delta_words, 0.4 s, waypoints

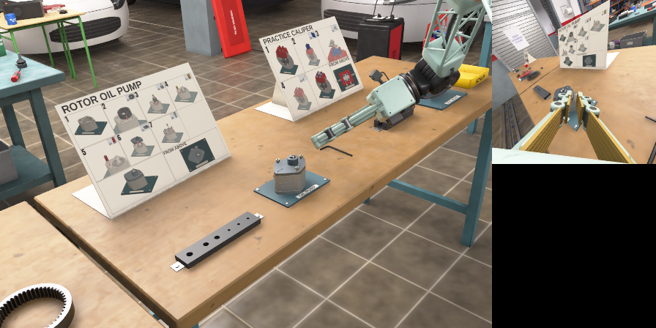R 166 537 1116, -89 42 -17, 7 50 86, 14. Base. Camera 644, -3 47 88, 100 6 0

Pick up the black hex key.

R right 23 down 19 away 52 tipnear 10 ccw 3 tipright 22 B500500500
